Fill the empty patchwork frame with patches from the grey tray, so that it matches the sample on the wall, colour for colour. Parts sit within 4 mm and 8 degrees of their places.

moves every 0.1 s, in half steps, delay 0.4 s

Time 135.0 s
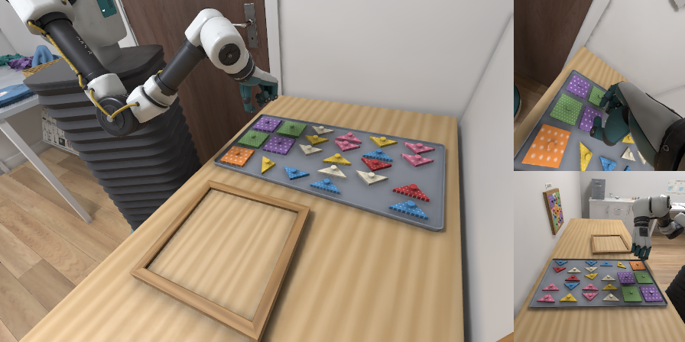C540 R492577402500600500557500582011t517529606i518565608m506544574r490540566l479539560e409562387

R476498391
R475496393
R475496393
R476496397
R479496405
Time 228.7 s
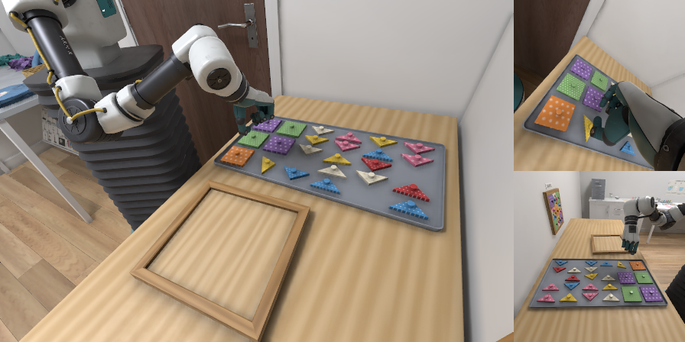C540 R490582390500600500557500582011t517529606i518565608m506544574r490540566l479539560e403558375

R518534600
R517540596
R514546582
R510546564
R506544540
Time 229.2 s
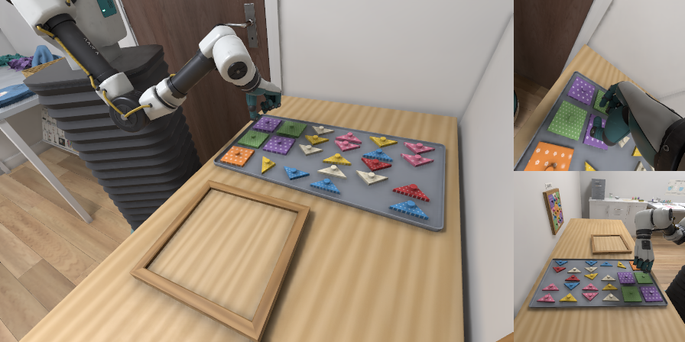C540 R495588416500600500557500582011t517529606i518565608m506544574r490540566l479539560e411567405

R501536521
R500520508
hold
hold
hold
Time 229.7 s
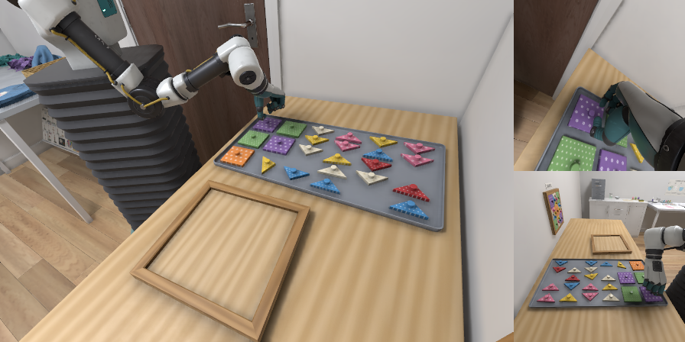C540 R499600434500600500557500582011t517529606i518565608m506544574r490540566l479539560e412567425

R499494501
R499488501
R499466501
R499444501
R499428496
R494426486
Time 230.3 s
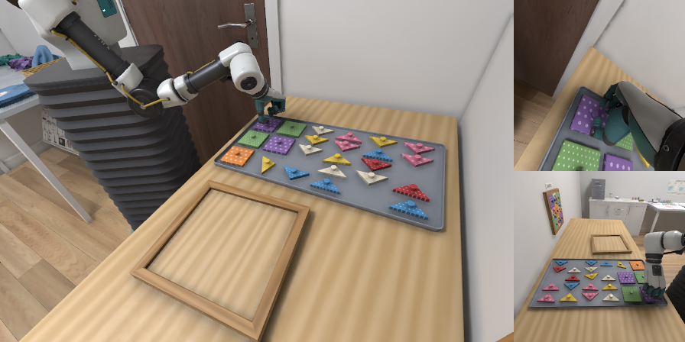C540 R499603435500600500557500582011t517529606i518565608m506544574r490540566l479539560e411567425

R492422463
R486424441
R480442418
R477464404
R476484394
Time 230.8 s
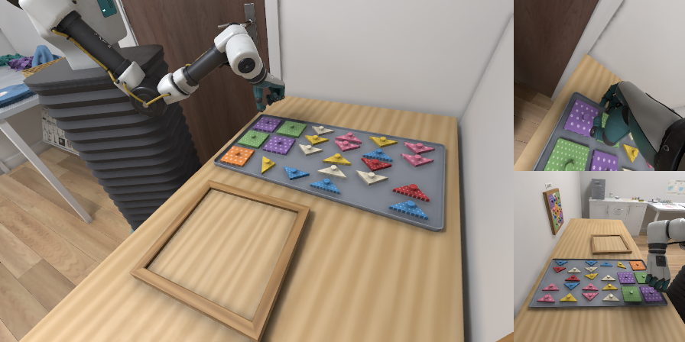C540 R499590434500600500557500582011t517529606i518565608m506544574r490540566l479539560e414566425

R476492391
R475496393
R476496394
R475496393
R476496394
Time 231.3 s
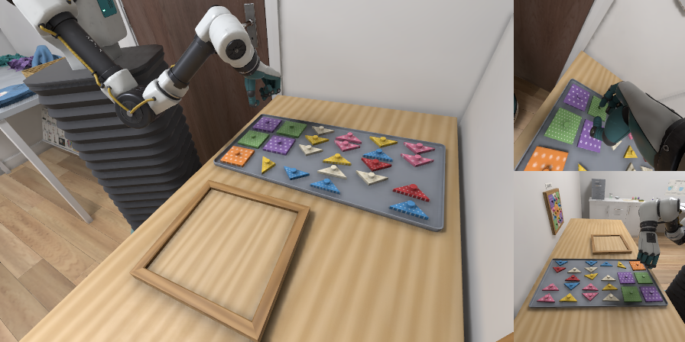C540 R495578413500600500557500582011t517529606i518565608m506544574r490540566l479539560e413564401

R476498394
R476498394
R476496394
R475496393
R475496393
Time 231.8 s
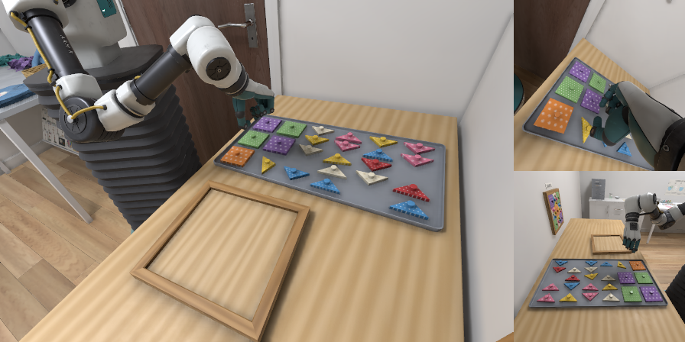C540 R489578385500600500557500582011t517529606i518565608m506544574r490540566l479539560e402554370

R477496395
R480496404
R482496419
R484496439
R489498458
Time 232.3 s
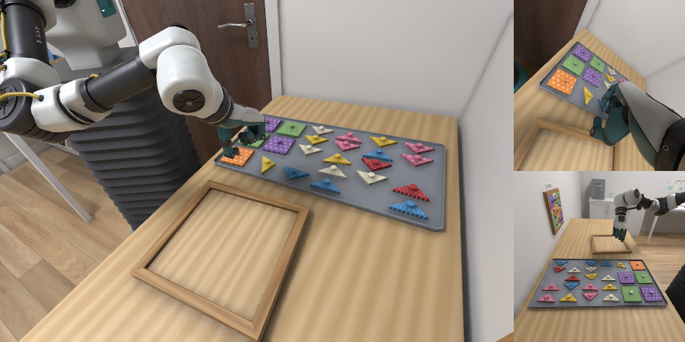C540 R483578358500600500557500582011t517529606i518565608m506544574r490540566l479539560e394538352

R493496479
R496496493
hold
hold
R503498531
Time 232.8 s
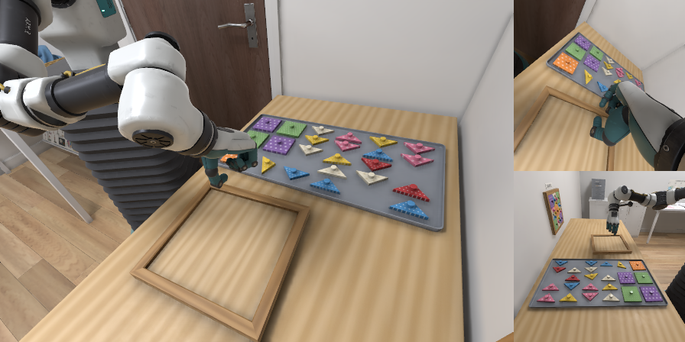C540 R479578338500600500557500582011t517529606i518565608m506544574r490540566l479539560e395531348

R510498561
R517498588
R520498599
R520502607
R520502607
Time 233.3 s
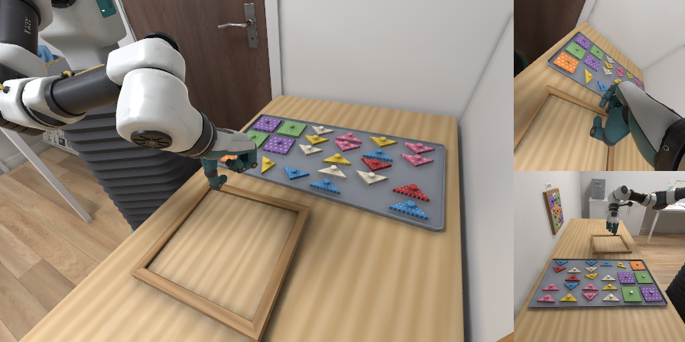C540 R480578341500600500557500582011t517529606i518565608m506544574r490540566l479539560e395531348

R521504609
R521506609
R523508607
R521510606
R520512607
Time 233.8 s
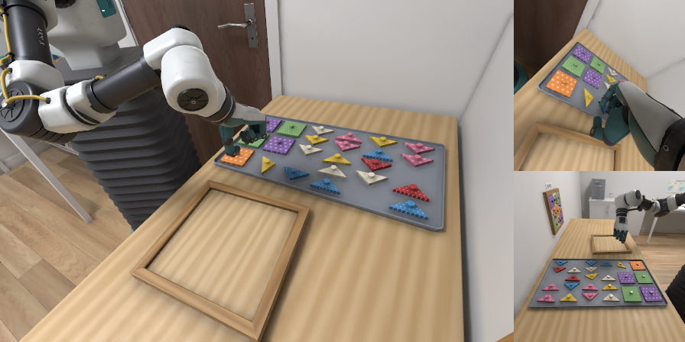C540 R485579366500600500557500582011t517529606i518565608m506544574r490540566l479539560e395541355

R518514606
R518518606
R520520607
R520524605
R520528602
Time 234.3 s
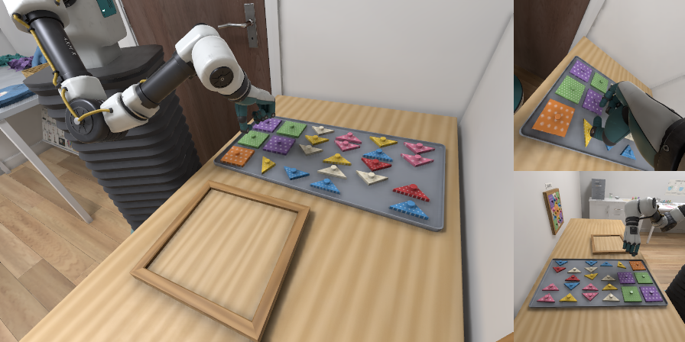C540 R490582392500600500557500582011t517529606i518565608m506544574r490540566l479539560e403558376

R518534600
R518540598
R516544581
R511546562
R506544540
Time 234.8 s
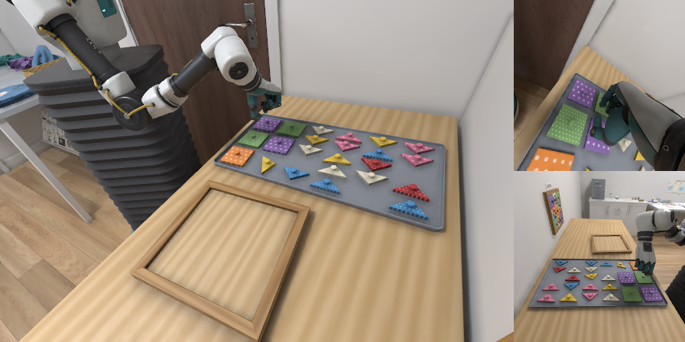C540 R496589418500600500557500582011t517529606i518565608m506544574r490540566l479539560e411567405

R501536521
R500520508
hold
hold
hold
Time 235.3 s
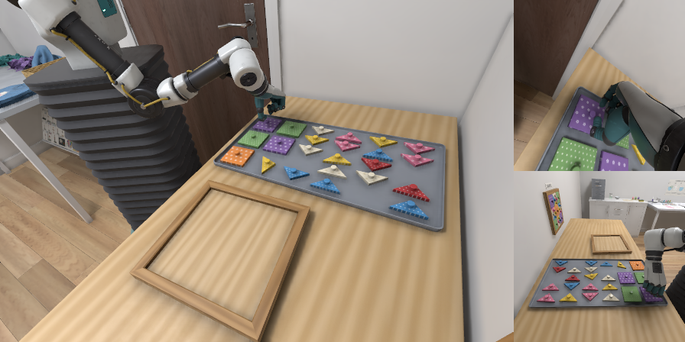C540 R499601435499600500557500582011t517529606i518565608m506544574r490540566l479539560e412567425

R499492501
R499486501
R499466501
R497444500
R496428496
R494426486
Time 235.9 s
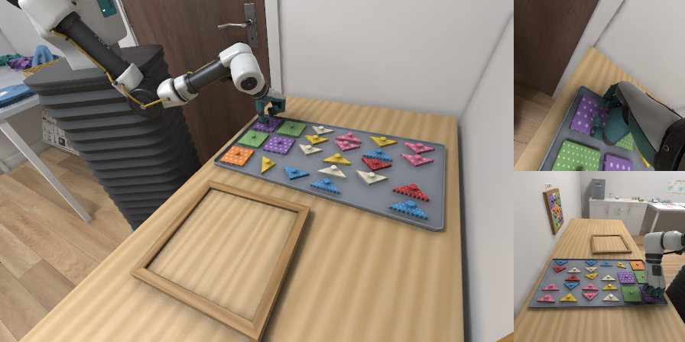C540 R499603435500600500557500582011t517529606i518565608m506544574r490540566l479539560e411567425

R492422463
R487424442
R480442418
R479462402
R476484394
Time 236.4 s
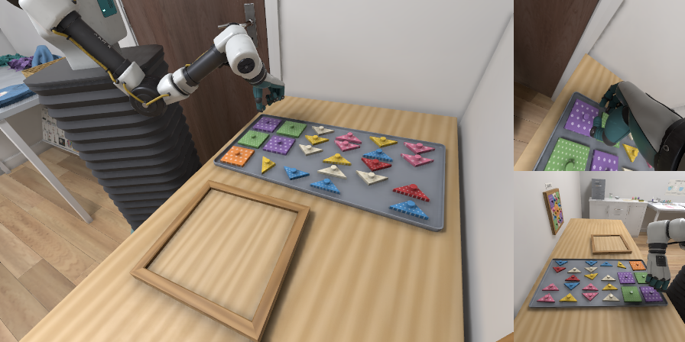C540 R499590434500600500557500582011t517529606i518565608m506544574r490540566l479539560e414566425

R475492393
R475498393
R477496395
R476496394
R475496393
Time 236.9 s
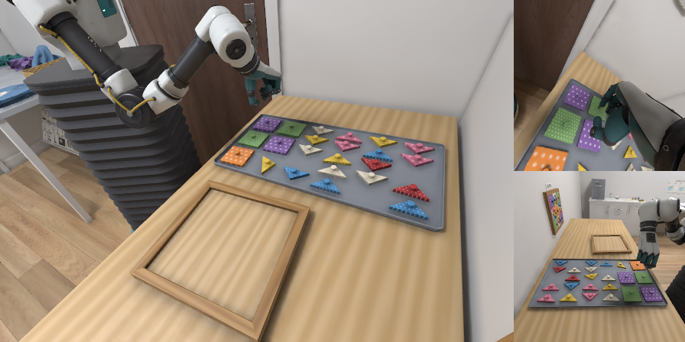C540 R495578413500600500557500582011t517529606i518565608m506544574r490540566l479539560e413564401

R476498394
R476498394
R475496393
R476496394
R476496394
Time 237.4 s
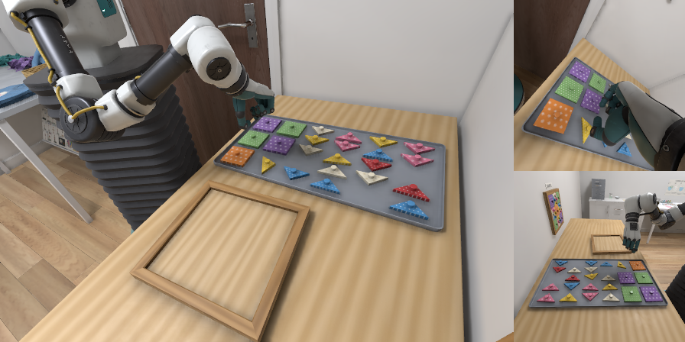C540 R489578385500600500557500582011t517529606i518565608m506544574r490540566l479539560e402554370

R477496395
R477496404
R482496419
R484496439
R489498458
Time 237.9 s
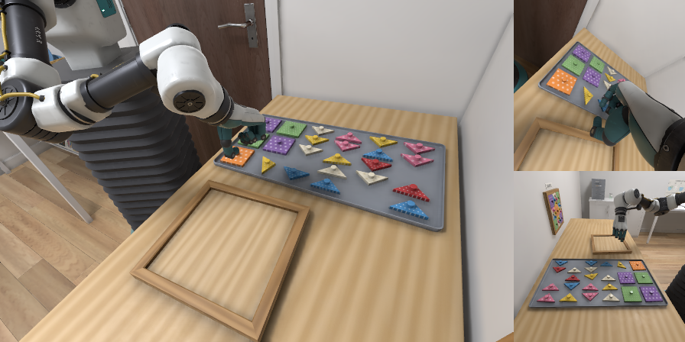C540 R483578358500600500557500582011t517529606i518565608m506544574r490540566l479539560e395538352

R492496477
hold
hold
hold
R506498531
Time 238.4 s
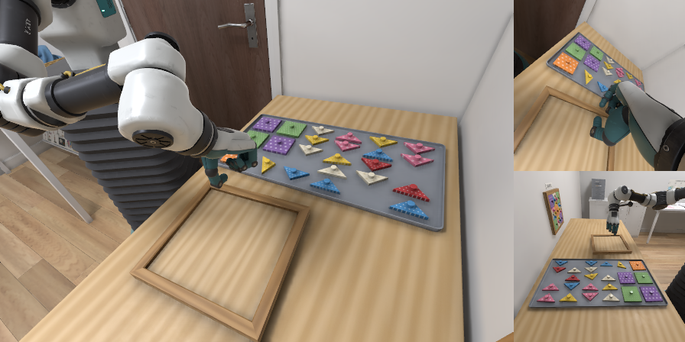C540 R479578338500600500557500582011t517529606i518565608m506544574r490540566l479539560e395531348

R511498559
R516500586
R518498600
R521502609
R521502606
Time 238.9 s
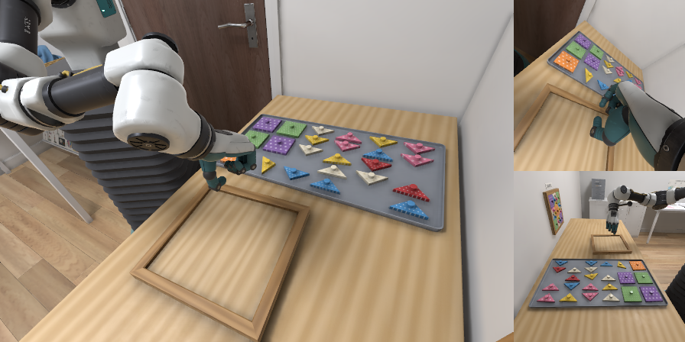C540 R479578339500600500557500582011t517529606i518565608m506544574r490540566l479539560e395531348

R520504607
R521504609
R521508609
R521510609
R520512607
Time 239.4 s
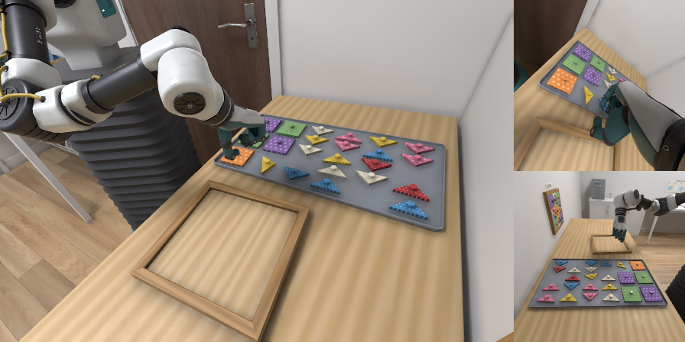C540 R484579363500600500557500582011t517529606i518565608m506544574r490540566l479539560e395542355

R520514607
R520518605
R520520605
R521524606
R520528605
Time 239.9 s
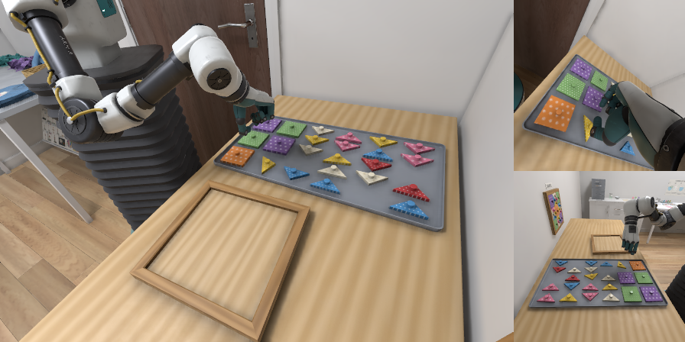C540 R490582390500600500557500582011t517529606i518565608m506544574r490540566l479539560e403558375

R518534603
R517540596
R513546581
R510548564
R506542540
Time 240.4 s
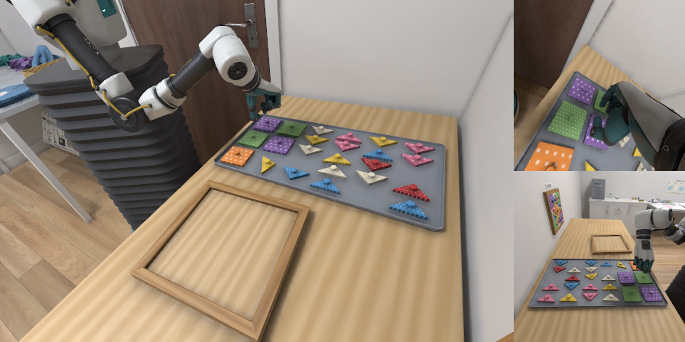C540 R495588416500600500557500582011t517529606i518565608m506544574r490540566l479539560e411567405

R503534520
R500520508
hold
hold
hold
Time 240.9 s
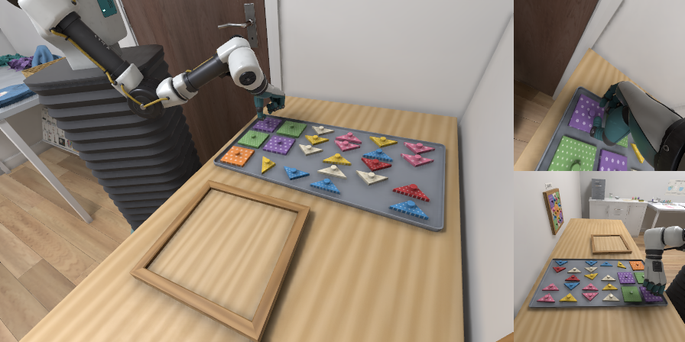C540 R499600434500600500557500582011t517529606i518565608m506544574r490540566l479539560e412567425

R499492501
R499486501
R499466501
R499444501
R499428496
R494426486
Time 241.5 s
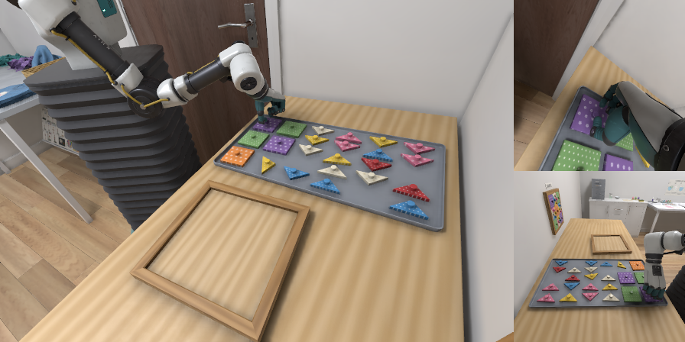C540 R499603435500600500557500582011t517529606i518565608m506544574r490540566l479539560e411567425

R492424463
R486424441
R480442418
R477464404
R476484397
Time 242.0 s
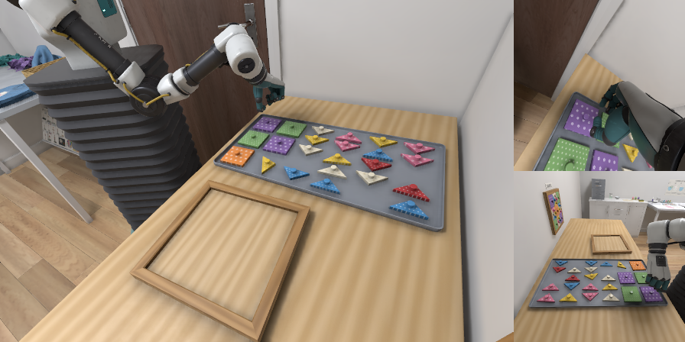C540 R499590434500600500557500582011t517529606i518565608m506544574r490540566l479539560e414566425

R476492394
R476496391
R476496391
R475498393
R476498394
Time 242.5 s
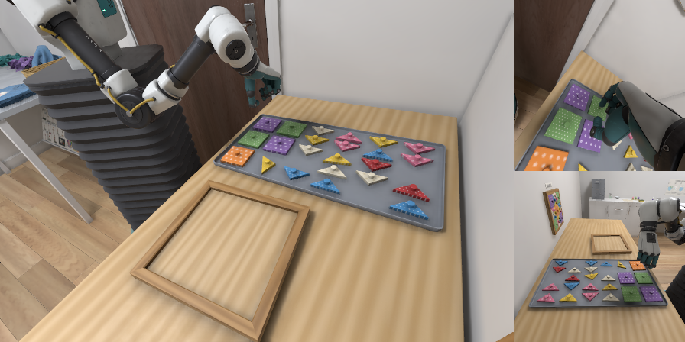C540 R495578413500600500557500582011t517529606i518565608m506544574r490540566l479539560e413564401

R475498393
R475496393
R475496393
R476496394
R477496395
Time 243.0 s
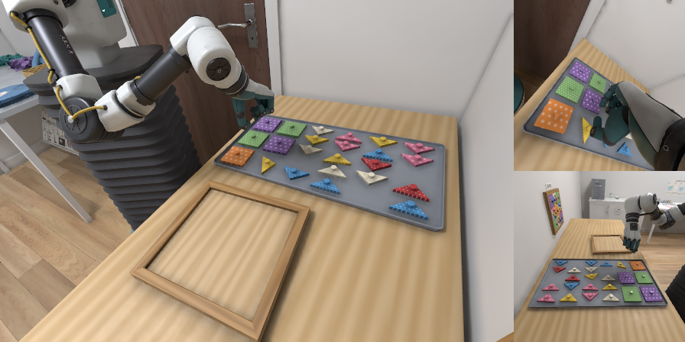C540 R489578385500600500557500582011t517529606i518565608m506544574r490540566l479539560e402554370

R477496395
R479496405
R480496418
R484496439
R489498458
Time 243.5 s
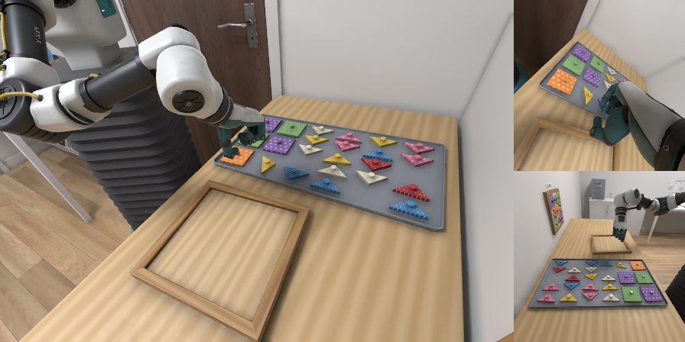C540 R483578358500600500557500582011t517529606i518565608m506544574r490540566l479539560e394538352

R493496479
R497496494
hold
hold
hold
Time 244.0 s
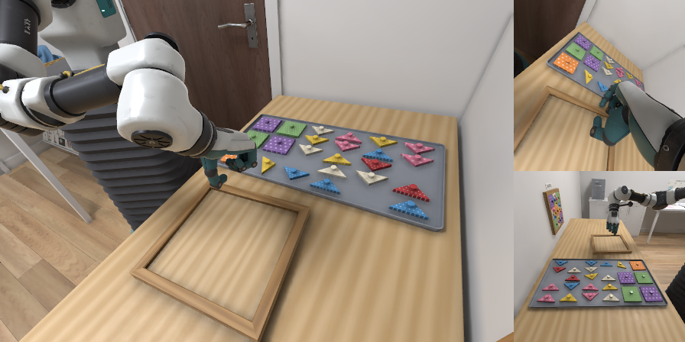C540 R479578338500600500557500582011t517529606i518565608m506544574r490540566l479539560e395531348

R504498530
R511498559
R516498586
R517498599
R518502609
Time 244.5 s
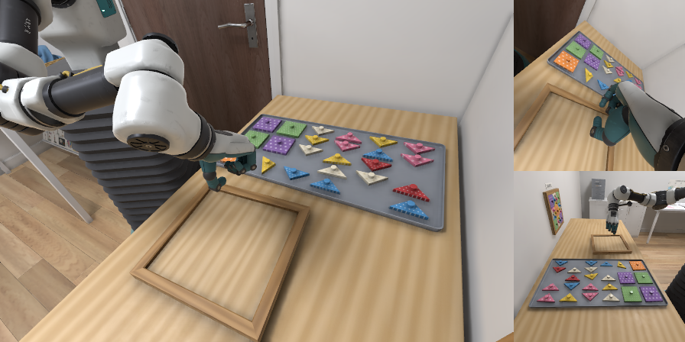C540 R479578337500600500557500582011t517529606i518565608m506544574r490540566l479539560e395531348

R521502609
R521504609
R523506607
R523508610
R521510609
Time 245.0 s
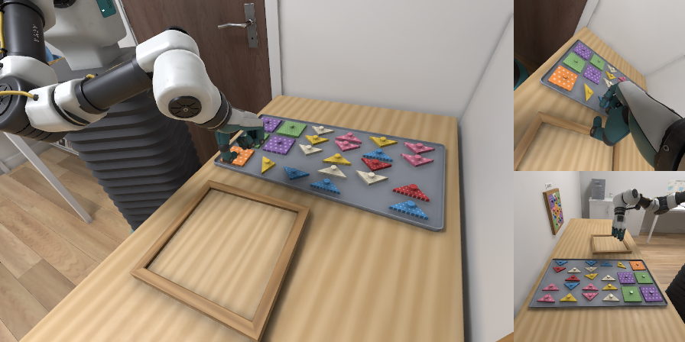C540 R483579360500600500557500582011t517529606i518565608m506544574r490540566l479539560e394538352

R521512609
R520514607
R520516605
R520520607
R520524605
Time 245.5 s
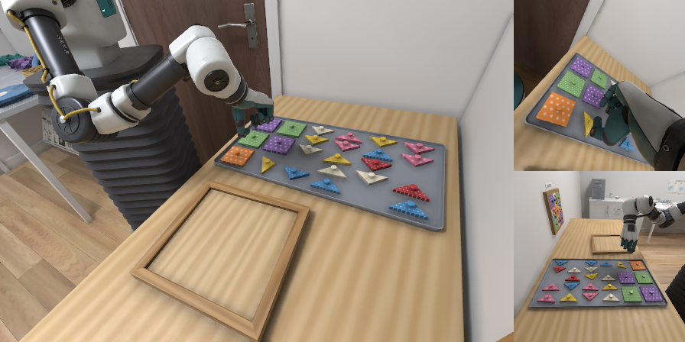C540 R489582387500600500557500582011t517529606i518565608m506544574r490540566l479539560e401555370

R520530605
R518534600
R518538595
R513544581
R510548564
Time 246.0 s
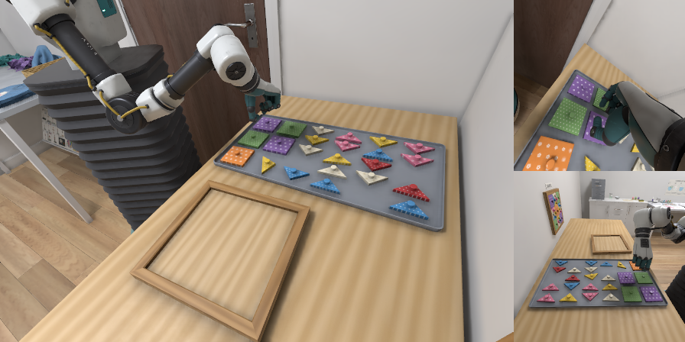C540 R495588413500600500557500582011t517529606i518565608m506544574r490540566l479539560e410566400

R506544540
R503534520
R500518508
hold
hold
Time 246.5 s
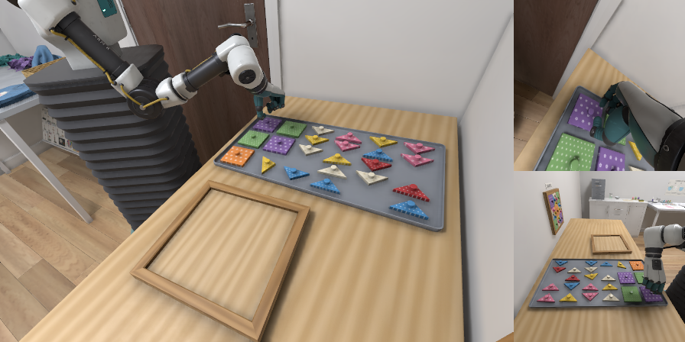C540 R499599434499600500557500582011t517529606i518565608m506544574r490540566l479539560e412567423

hold
R499494501
R499488501
R499466501
R499442501
R499428496
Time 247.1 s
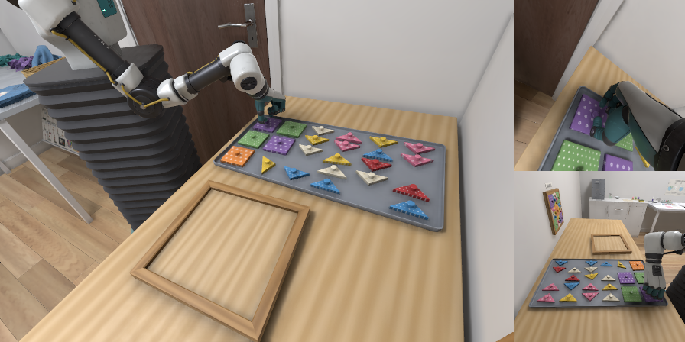C540 R499603435500600500557500582011t517529606i518565608m506544574r490540566l479539560e411567425

R494426486
R492424463
R486424441
R482442417
R477464401
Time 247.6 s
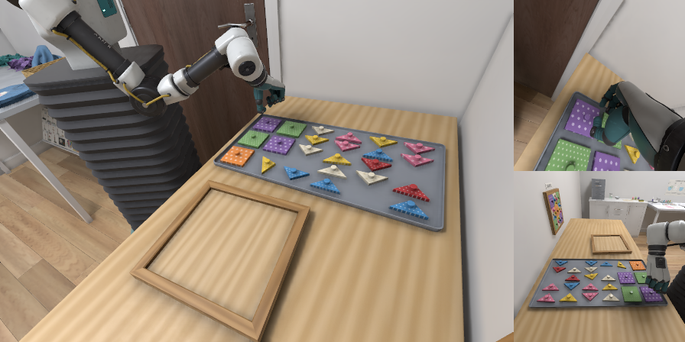C540 R499592434500600500557500582011t517529606i518565608m506544574r490540566l479539560e413566426

R476482394
R475492393
R475496393
R476496394
R476498394
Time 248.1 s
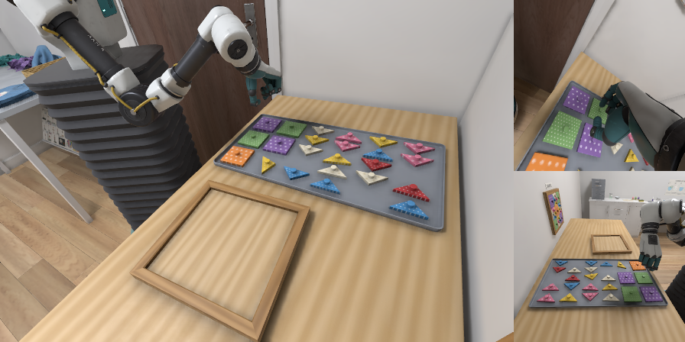C540 R495578416500600500557500582011t517529606i518565608m506544574r490540566l479539560e415565407

R476498394
R476498391
R476496391
R476496394
R475496393
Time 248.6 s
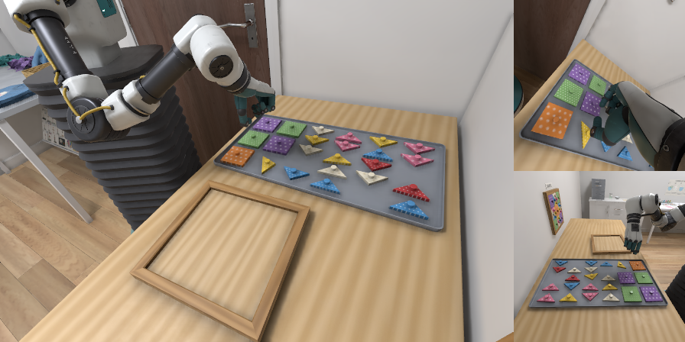C540 R490578388500600500557500582011t517529606i518565608m506544574r490540566l479539560e405557376

R476496394
R476496394
R479496405
R480496418
R484496439
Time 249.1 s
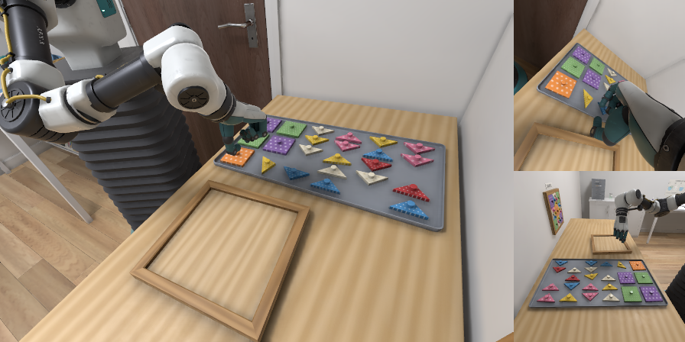C540 R484578360500600500557500582011t517529606i518565608m506544574r490540566l479539560e396541355

R489498458
R493496479
hold
hold
hold
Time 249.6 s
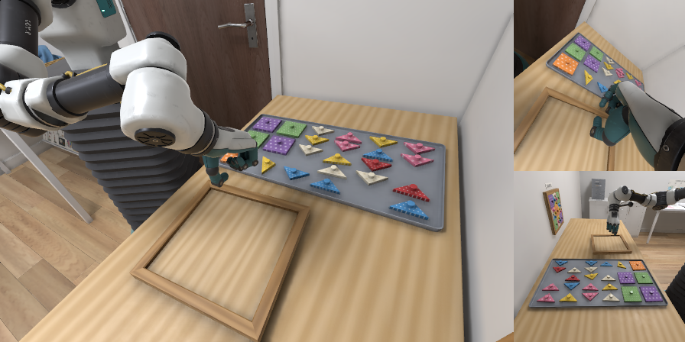C540 R479578339500600500557500582011t517529606i518565608m506544574r490540566l479539560e395532348

R504498530
R511498559
R516500586
R517498599
R520502607
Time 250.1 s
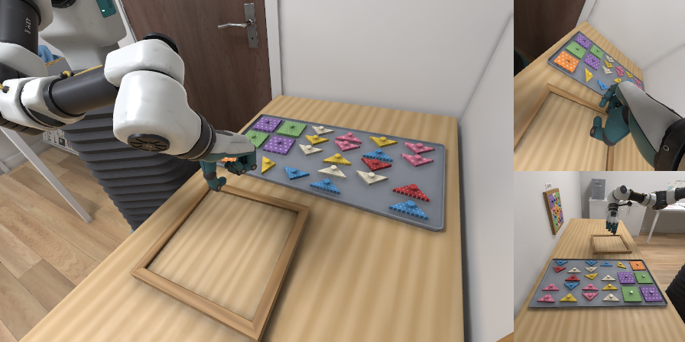C540 R479578337500600500557500582011t517529606i518565608m506544574r490540566l479539560e395531348

R521502609
R523504607
R523506607
R520508607
R518510609
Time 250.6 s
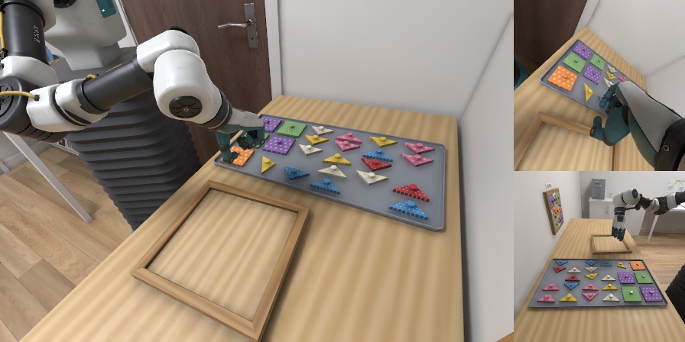C540 R484579360500600500557500582011t517529606i518565608m506544574r490540566l479539560e394539352

R520512607
R521514609
R521516606
R521520606
R520524605
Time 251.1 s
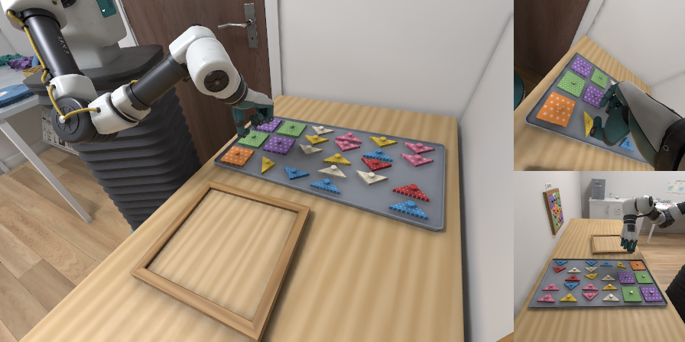C540 R489582387500600500557500582011t517529606i518565608m506544574r490540566l479539560e401555370

R518528603
R518534603
R517540596
R514546582
R511546562
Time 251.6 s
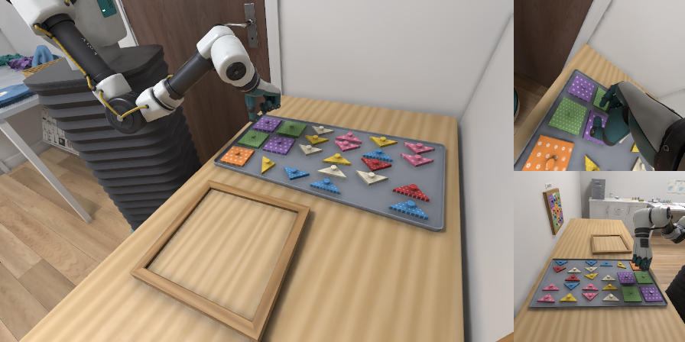C540 R495588413500600500557500582011t517529606i518565608m506544574r490540566l479539560e410566399

R506542537
R501534521
R500520508
hold
hold
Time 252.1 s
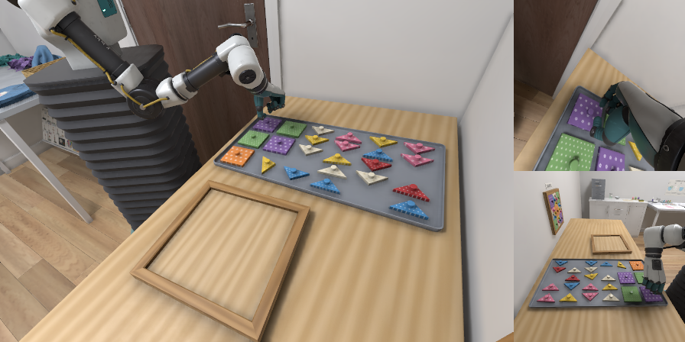C540 R499599434500600500557500582011t517529606i518565608m506544574r490540566l479539560e412567423

hold
R499494501
R499486501
R499466501
R497444500
R496430496
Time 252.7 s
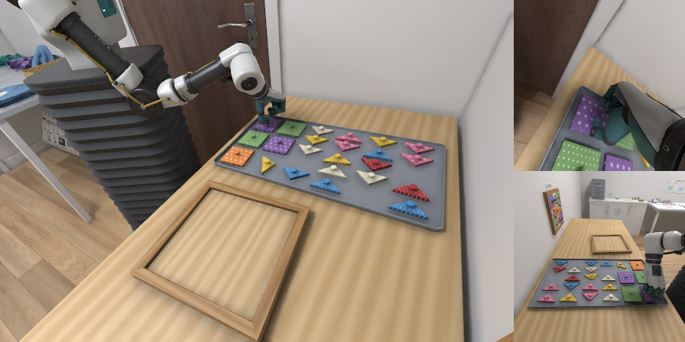C540 R499603435500600500557500582011t517529606i518565608m506544574r490540566l479539560e411567425

R494426486
R492420463
R486424441
R480444418
R477464404
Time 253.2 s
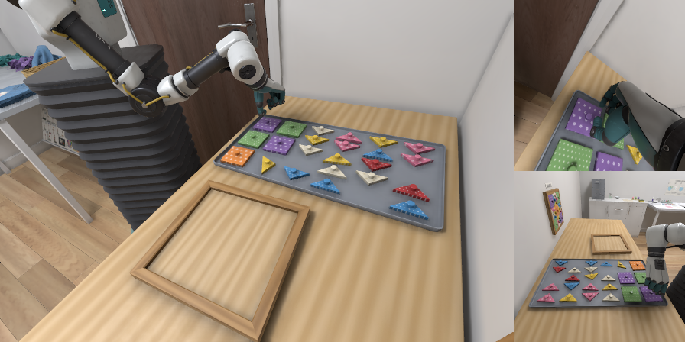C540 R499594435500600500557500582011t517529606i518565608m506544574r490540566l479539560e413566425

R476482397
R477492395
R476498394
R476498394
R475498393
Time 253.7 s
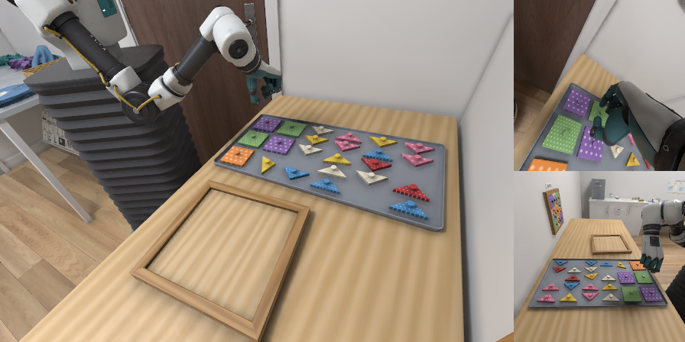C540 R496579418500600500557500582011t517529606i518565608m506544574r490540566l479539560e414565407

R476496391
R476496394
R476496391
R476496394
R476496394
